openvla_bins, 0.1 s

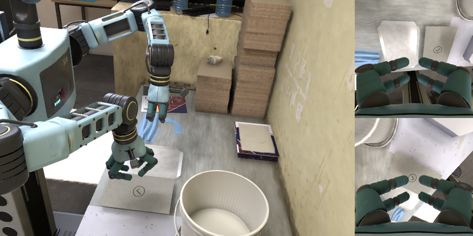R -117 156 862, 8 81 58, -94 26 -23, 16, tips 19 -16 109, 19 16 109, -19 16 109, -19 -16 109. L -65 14 1022, -8 91 42, -9 41 -91, 15, tips 19 16 109, 19 -15 109, -19 -15 109, -19 15 109. Base. Camera 1528, 6 -84 -54

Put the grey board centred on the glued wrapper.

127 135 132 130 109 114 35 128 128 128 128 128 128 128 128 128 128 128 128 123 140 125 127 129 128 35 128 128 128 128 128 128 128 128 128 128 128 128 128 128 128
